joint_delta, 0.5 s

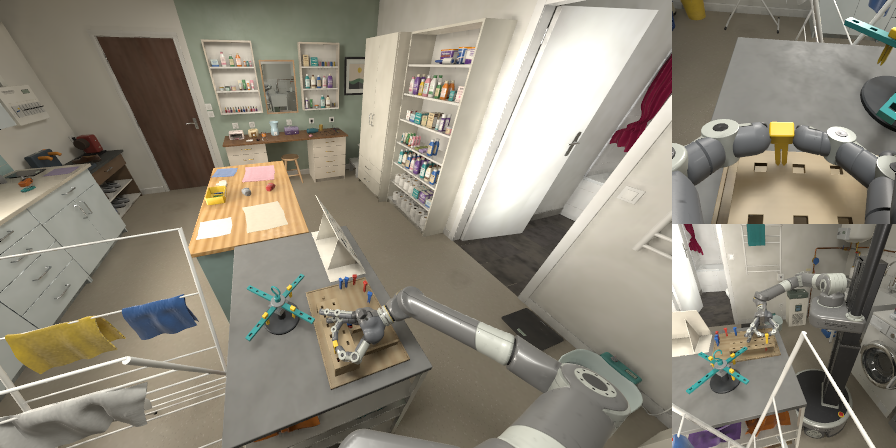R joints 63 100 77 121 156 -66 -152, 388 225 993, -38 81 -44, 90 43 2, 16, tips 0 -23 158, 30 109 169, 0 17 161, -30 101 173. Torso joints 852. Base. Camera 27 169 1738, 80 12 -58, 14 -99 0

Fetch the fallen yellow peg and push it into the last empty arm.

R534561538457511379558485t500503499i500505496m500496498r500504498 B500500500
